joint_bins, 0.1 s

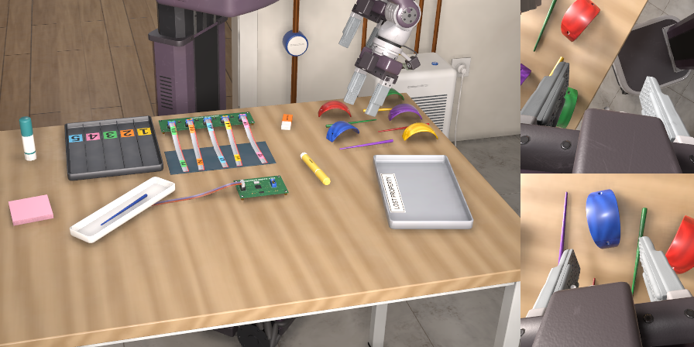R joints -16 64 4 92 150 -43 -21, 426 -167 68, -21 -41 -89, -89 46 0, 66. L joints -17 31 36 97 56 36 -154, 343 -8 136, -24 -44 -87, -88 47 0, 78. Torso joints 792. Camera 1037 -1776 879, -41 76 -50, 88 48 1

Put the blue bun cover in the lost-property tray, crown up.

131 128 130 130 124 132 130 180 128 128 128 128 128 128 128 212 128
